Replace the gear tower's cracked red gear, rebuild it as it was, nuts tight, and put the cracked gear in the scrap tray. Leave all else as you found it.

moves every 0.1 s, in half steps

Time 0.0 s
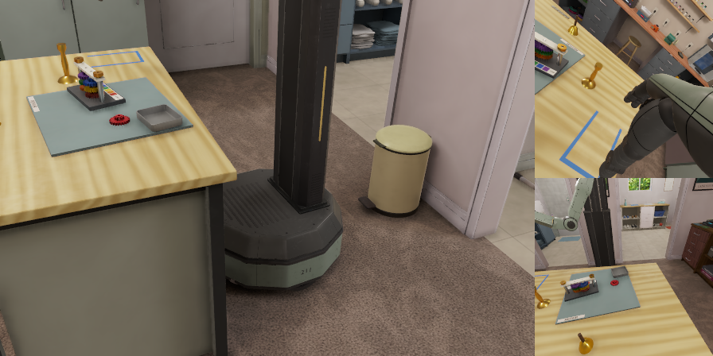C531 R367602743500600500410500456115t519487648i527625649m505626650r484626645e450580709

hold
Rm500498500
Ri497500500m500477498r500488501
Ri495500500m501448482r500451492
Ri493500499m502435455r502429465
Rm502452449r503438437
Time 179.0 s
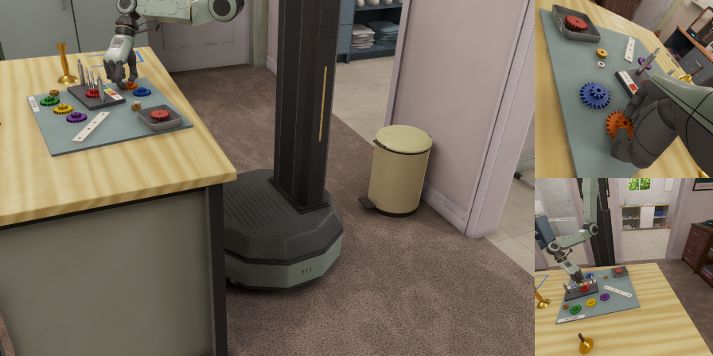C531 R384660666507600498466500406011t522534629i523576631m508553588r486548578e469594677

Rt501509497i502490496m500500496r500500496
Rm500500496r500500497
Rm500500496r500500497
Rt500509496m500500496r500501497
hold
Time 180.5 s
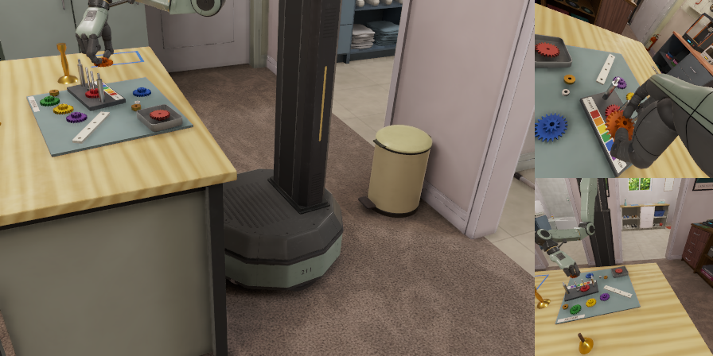C531 R367635653507600499469501405012t522534629i524576631m508554576r486552567e453588676

R442484457498498500500
R463504474
R483512488
hold
hold
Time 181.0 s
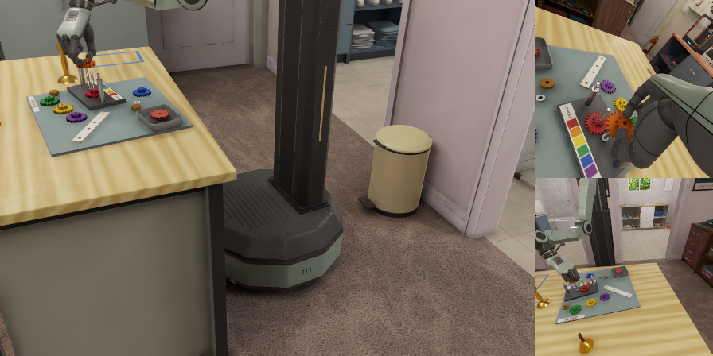C531 R358634647507600498470500405012t522534629i524576631m508554576r486552567e444584674

hold
hold
R498504500
R496510501
R496516501500500502500
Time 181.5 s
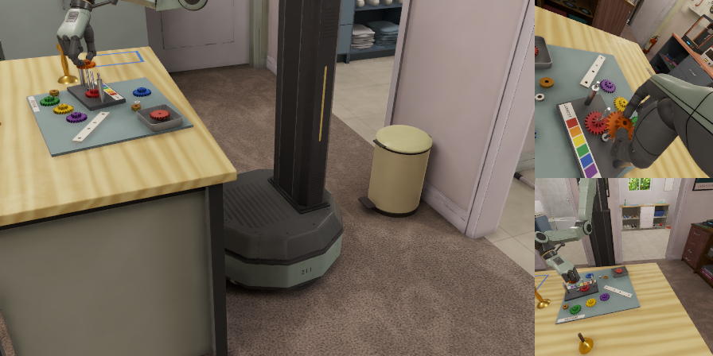C531 R358635647507600498469500405012t522534629i524576631m508554576r486552567e444584674

R498518500
R502512500
R502504500
R500500500
hold
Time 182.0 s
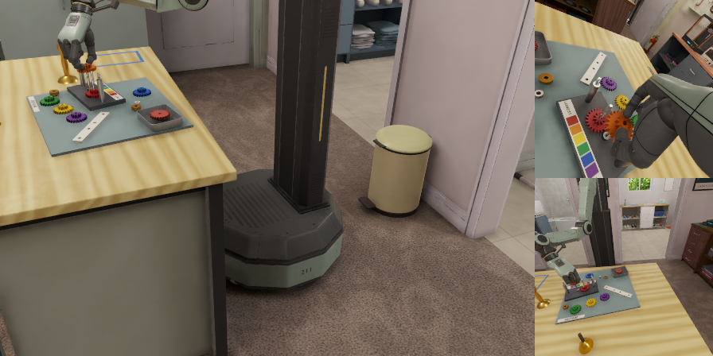C531 R358638647506600498469500405011t522534629i524576631m508554576r486552567e444584674

R500502500
R500518500
R500536500
R502554500
R502564500
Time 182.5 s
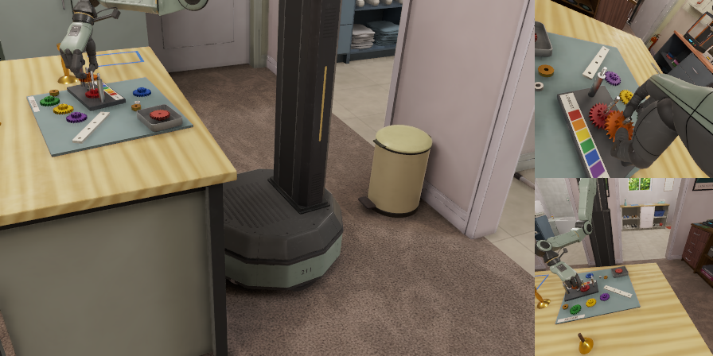C531 R358646647506600498469500405011t522534629i524576631m508554576r486552567e444584674

R502552500
R500530500
R500512500
R502504500
hold
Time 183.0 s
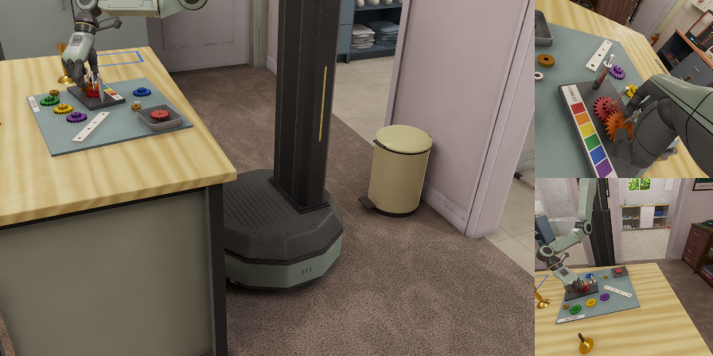C531 R358653647506600498469500405011t522534629i524576631m508554576r486552567e443584674

hold
R500502500t502506497i501492496
Rt500502499i500497499
Rt500499500i500501500
R500496500
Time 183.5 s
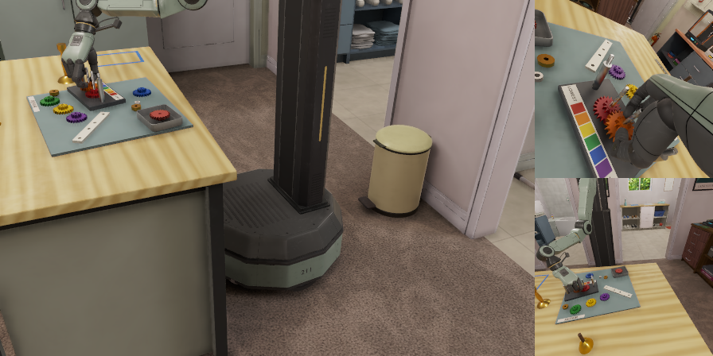C531 R358653647506600498469500405012t522534629i524576631m508554576r486552567e443584674

R500480500t499498500i500501500
R500458500t500498500i500503500m500499502r500499502
R502432500t500495500i499506500m500499507r500498506
R499416496t500493500i499508499m500498509
R491434480500502498500t500496499m500499509r500499506
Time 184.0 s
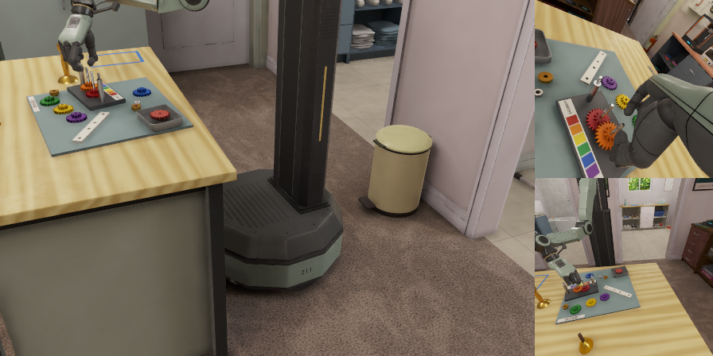C531 R357637646505600498469500405021t522527629i523583631m508552583r486550573e445585674

R481466457500504498500t500499500m500500507r500499506
R471496433500504498500r500499506
R465518418500504500500m500501503r500499504
R464534416500506500500r500499502
R467546420500508500500
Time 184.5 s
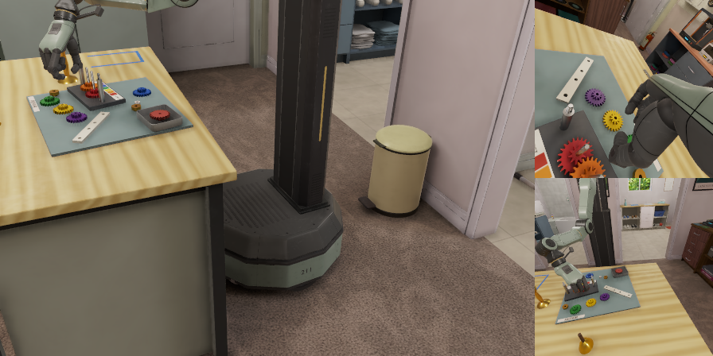C531 R349640626507600498465501406022t522528629i523585630m508553589r487549579e437580667

R471556433499506502500
R477562450499506502500
R489552472
R497536488
R498518499
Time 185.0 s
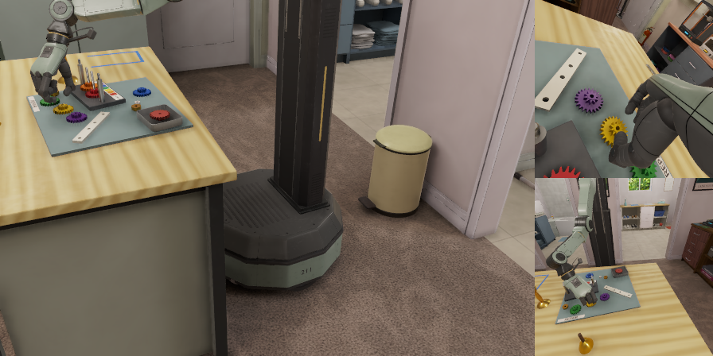C531 R345653617507600498462501408022t522528629i523585630m508553590r487548579e430575661

hold
hold
hold
R502506500500498500500
R502510500500494500500
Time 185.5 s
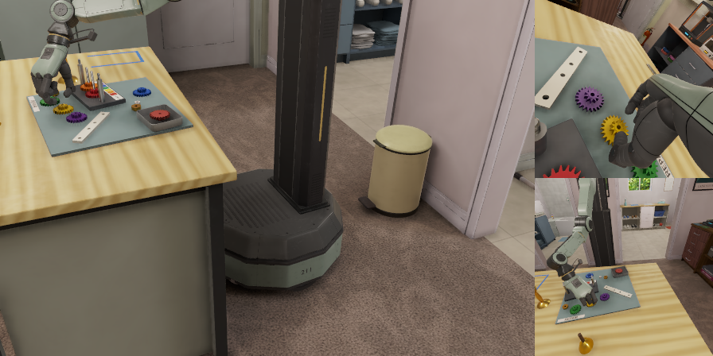C531 R345654617507600498463500407022t522528629i523585630m508553590r487548579e430575661

R500520500500494500500
R500526500500494500500
R500524500
R500518500
R500510500
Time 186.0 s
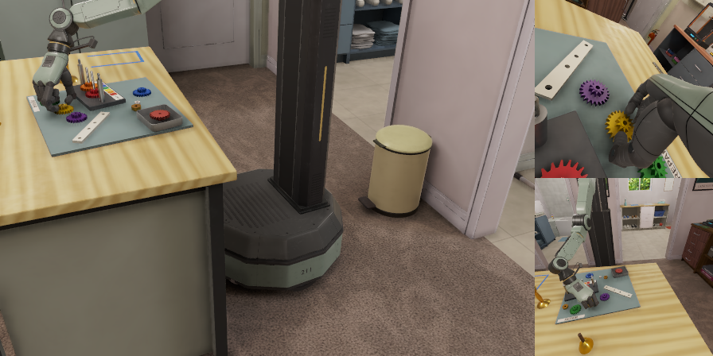C531 R345660617507600498466500406022t522528629i523585630m508553590r487548579e426571661

hold
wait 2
Rt500504500i500497500
Rt500505500i500495500
hold
Ri500495500
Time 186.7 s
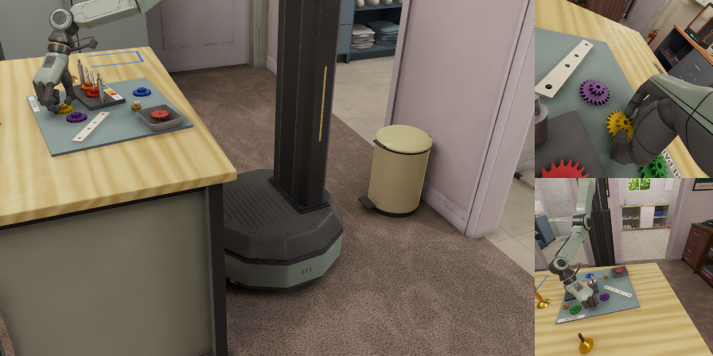C531 R345660617507600498466500406016t522532629i523581630m508553590r487548579e426571661

Ri500495500
Rt500501499
Rt500502499i500495500
Rt500503500i500495500
Rt500499500i500499500
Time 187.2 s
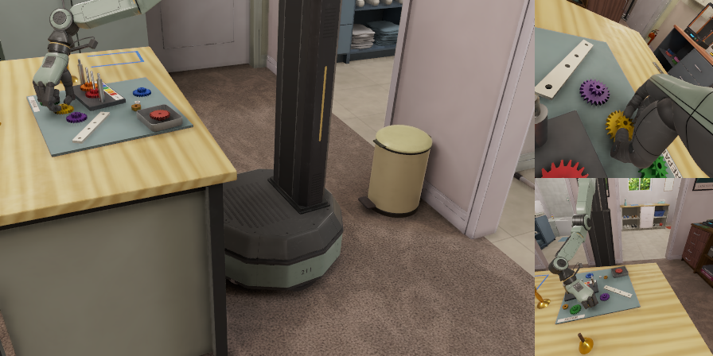C531 R345660617507600498466500406012t522533629i523576631m508553590r487548579e426571661

Rt501503499i501497498m500500499r500500499
Rt501506497i501494496m500499496r500500496
Rt501509497i501492496
Rm500500496r500500496
Rt501509497i502490496m500500496r500500497
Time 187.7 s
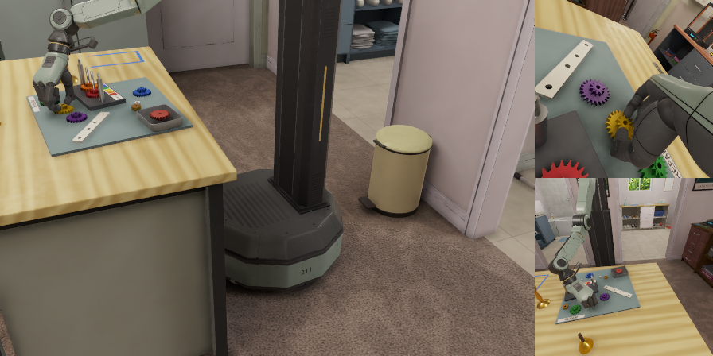C531 R345660617507600498466500406011t523534629i523576631m508552585r487548575e426571661

Rm500500496r500500497
Rm500500496r500501497
hold
R500496500t500509496m500500496r500501497
R500490500
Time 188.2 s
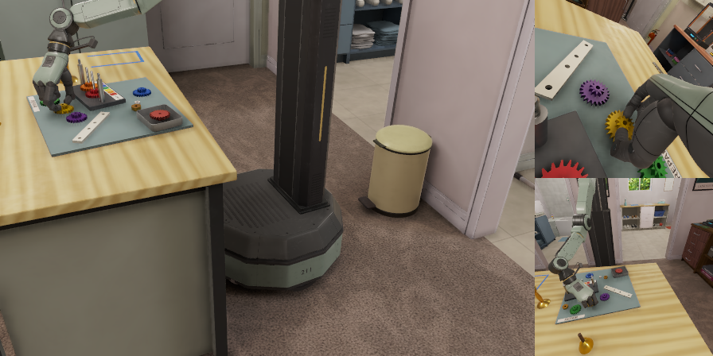C531 R345660617507600498466500406011t523534629i524576631m508552579r487550571e426571661

R500470502m500500497r500501497
R503444505m500501498
R512428514500498500500
R522426521m500501498r500502499
R528428530500498500500
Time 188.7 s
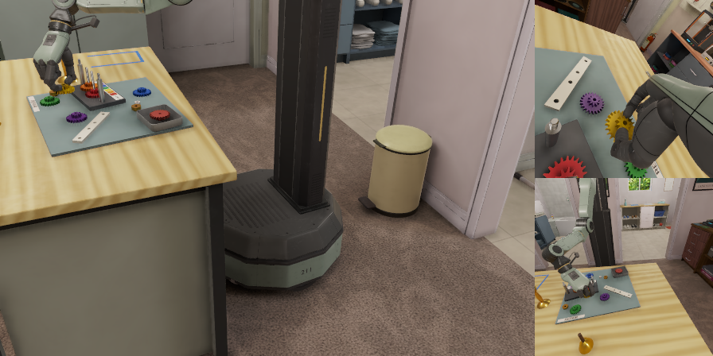C531 R349643620506600498467500406011t522534629i524576631m508554576r486551568e434578663

R540434544
R550442558500496498500
R558462566
R558482568
R543504549
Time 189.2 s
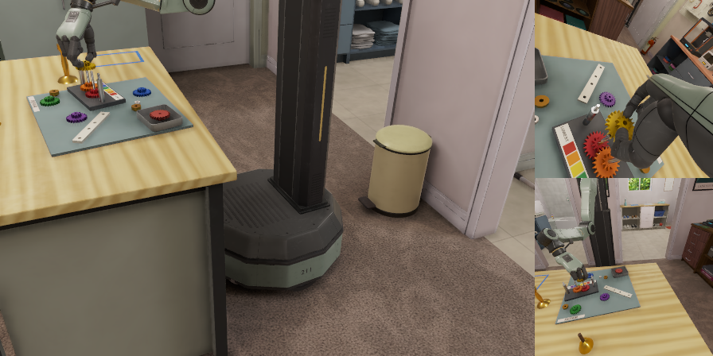C531 R362632636505600497468499405011t522534629i524576631m508554575r486552568e448587670

R521516526501498498500
R506516509
hold
hold
hold
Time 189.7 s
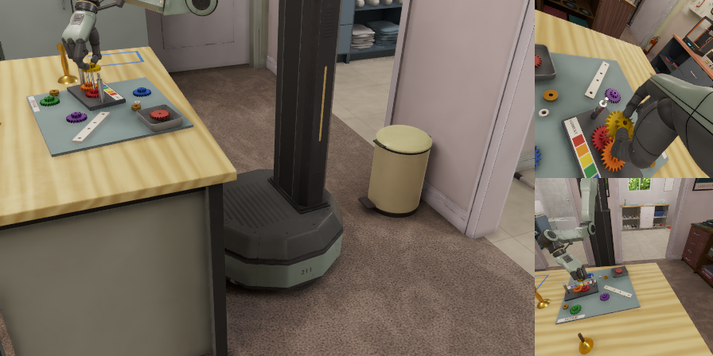C531 R364635638506600498469500405011t522534629i524576631m508554575r486552568e451588671

R500502502
R499506502
R498512500
R498516500
R500512500
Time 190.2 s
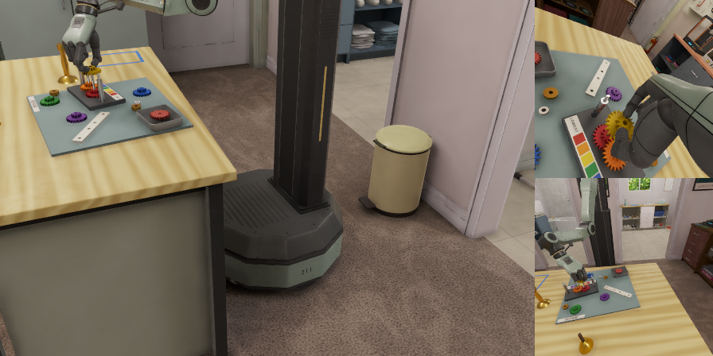C531 R364637639506600498469500405011t522534629i524576631m508554575r486552568e450588671

R500504500
hold
hold
R500516500
R500532500
R502546500
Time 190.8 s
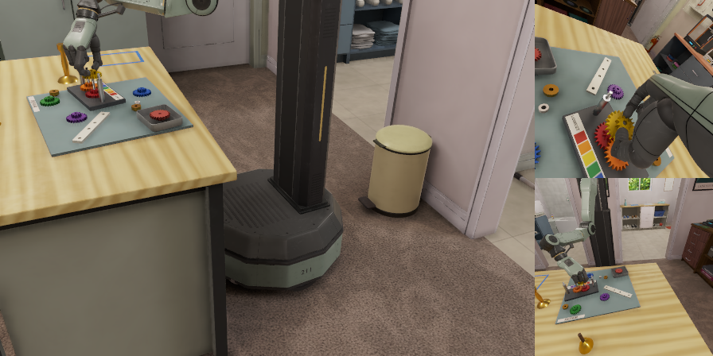C531 R364640639506600498469500405011t522534629i524576631m508554575r486552568e451588671

R502552500
R502544500
R502526500
R502512500
hold
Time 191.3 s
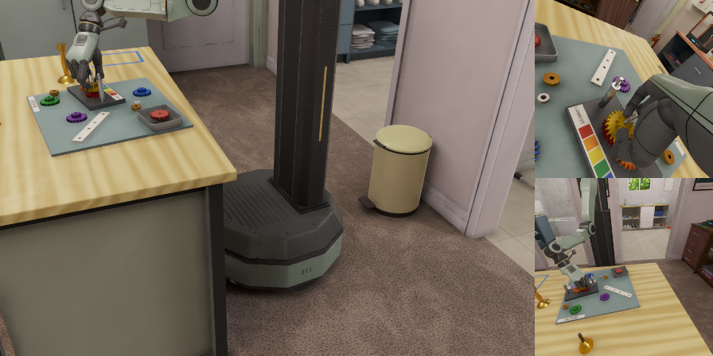C531 R364651638506600498469500405011t522534629i524576631m508554575r486552568e451588671

hold
hold
R500500500500498500500t501504498i501495498
Rt501500500i500499500
R500498500t500499500i500501500
R500494500
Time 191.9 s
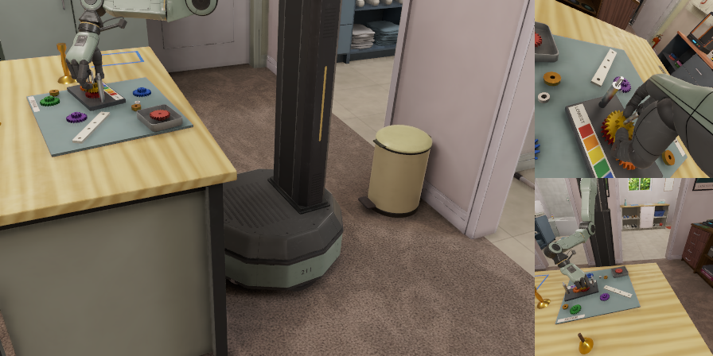C531 R364651639506600498470500405011t522534629i524576631m508554575r486552568e450588671

R500482500t500498500i500502500
R500466500t500497500i499504500m500499503r500499503
R500444500t500494500i499507499m500498508r500498506
R498430500500502498500t500494500i499507499m500499511r500499506
R479442497500514498500t500497500m500499508r500499506
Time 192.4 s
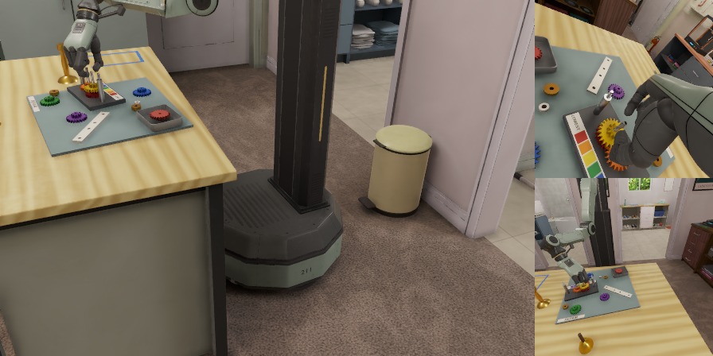C531 R364639639506600498469500405020t522528629i523583631m508552583r487550573e451588671

R454468491500524500500m500501506r500499506
R437492487500530500500m500501504r500498505
R428508485500536500500
R426520486500538500500
R429528487500536502500r500500501
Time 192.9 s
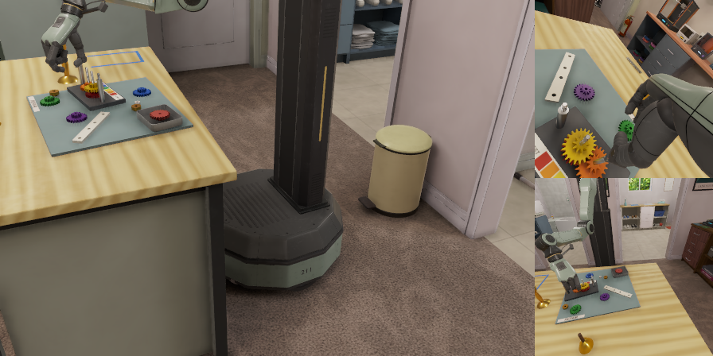C531 R347637635507600496443501418022t522528629i523585630m508553589r487549579e442584669

R431536487499536502500
R435542488499536502500
R448550490501536504500
R461554493501532504500
R478546495500524502500
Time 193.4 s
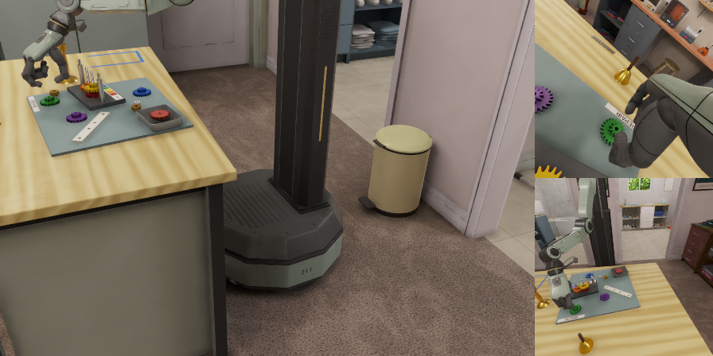C531 R331649632505600494419500441022t522528629i523585630m508553589r487549580e434579666

R491530498500516502500
R498516500
hold
hold
hold
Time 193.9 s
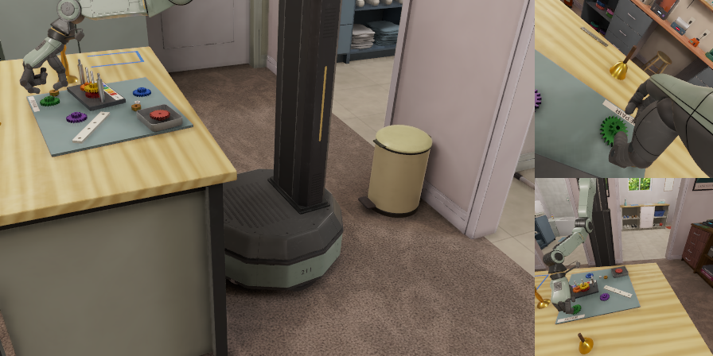C531 R330653632504600494415500447022t522528629i523585630m508553589r487549580e434578665

R502514500500496500500
R502528500500494500500
R500532500500496502500
R498528500
R500516500
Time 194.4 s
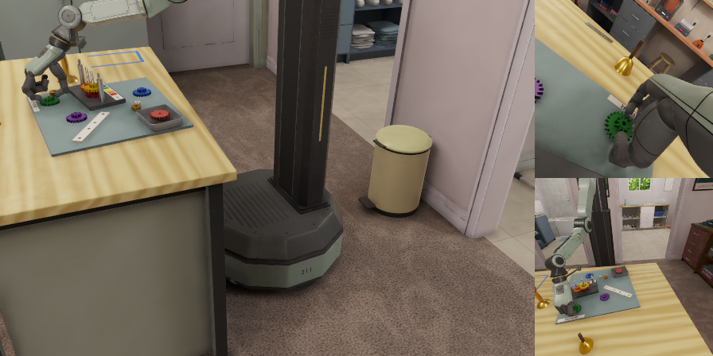C531 R330660632503600494417500444022t522528629i523585630m508553589r487549580e432577665

R500504500
hold
hold
Rt500504500i500496500
Rt500505500i500495500
Ri500495500
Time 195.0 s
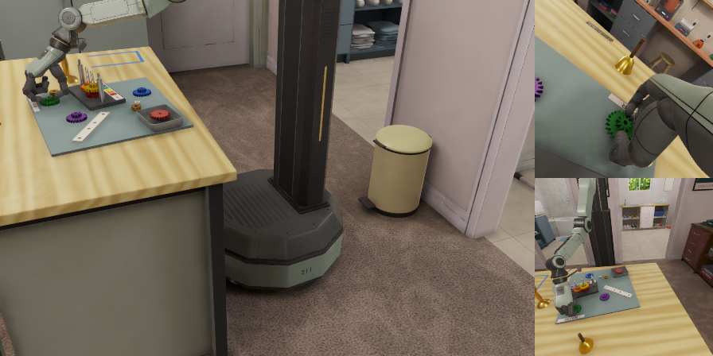C531 R330660632503600494417499444018t522530629i523582630m508553589r487549580e432576665

Ri500495500
Ri500495500
Rt500501500i500495500
Rt500503500i500495500
Rt500504500i500498500
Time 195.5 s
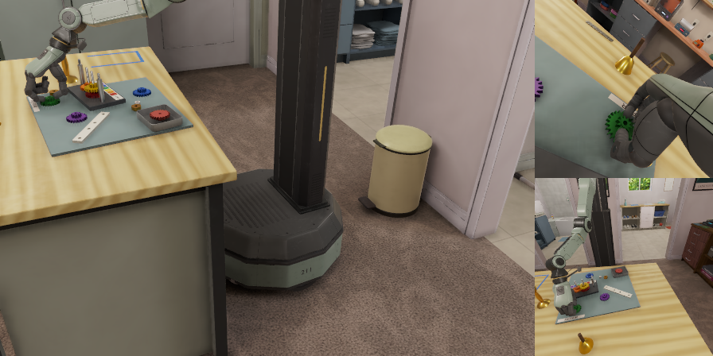C531 R330660632503600494417499444012t522533629i523576631m508553589r487549580e432576665

Rt500501499i500498499
Rt501504497i501495497m500500497r500500497
Rt501507496i502492495m500499496r500500496
Rt501508497i502491496
Rt501509497i502490496m500500496r500500497
Rm500500496r500500497
